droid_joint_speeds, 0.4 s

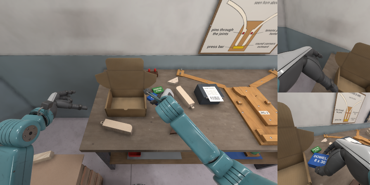R joints 26 12 -41 113 -17 -88 98, 520 -87 915, 43 39 -81, 68 -73 1, 29, tips 15 16 124, 15 75 125, 6 45 62. L joints -5 14 11 137 21 -64 65, 461 260 981, 55 -61 -58, -74 -67 0, 72, tips 15 12 123, 16 -106 124, 6 -44 75. Torso joints 328. Base. Head 0 48. Camera 140 0 1383, 67 0 -74, 0 -100 0

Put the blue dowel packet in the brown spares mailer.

[0.53, -0.50, -0.33, -0.77, 0.08, -0.08, 0.02, 0.85, 0.000, 0.000, 0.000, 0.000, 0.000, 0.000, 0.000, 0.000, 0.000, 0.00, 0.00, 0.00, 0.00, 0.00, 0.01, 0.00, 0.25, 0.000, 0.000, 0.000, 0.000, 0.000, 0.000, 0.000, 0.000, 0.000, 0.002, 0.000, 0.000, 0.000, 0.00, 0.00]
